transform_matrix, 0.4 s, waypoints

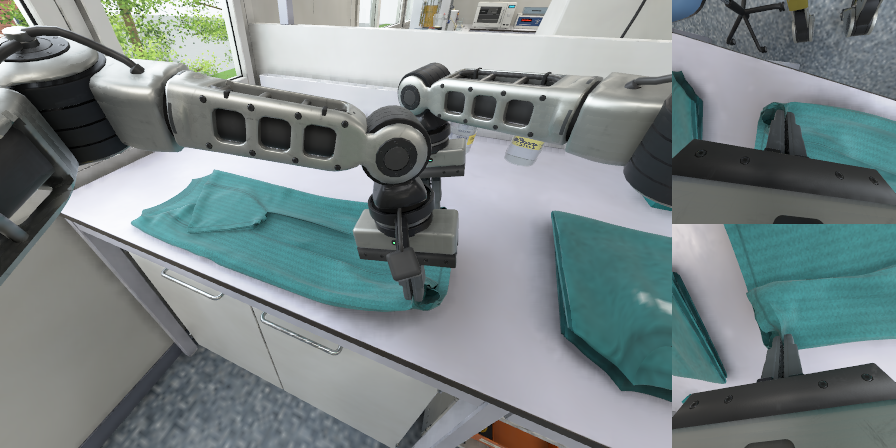R 545 -137 88, -9 -27 -96, 28 92 -28, 3. L 347 -77 89, -9 -27 -96, 28 92 -28, 2. Base. Head 6 41. Camera 124 8 398, 75 7 -66, 10 -100 0
right matrix: -0.957 0.277 -0.086 0.545 0.290 0.918 -0.270 -0.137 0.004 -0.284 -0.959 0.088; gripper: 0.003
left matrix: -0.957 0.278 -0.088 0.347 0.291 0.918 -0.269 -0.077 0.006 -0.283 -0.959 0.089; gripper: 0.002
base: 0.000 0.000 0.000
head: 0.099 0.721

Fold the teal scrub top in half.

right matrix: -0.958 0.273 -0.090 0.544 0.287 0.916 -0.280 -0.141 0.006 -0.294 -0.956 0.090; gripper: 0.002
left matrix: -0.957 0.274 -0.092 0.346 0.289 0.917 -0.277 -0.081 0.009 -0.292 -0.957 0.091
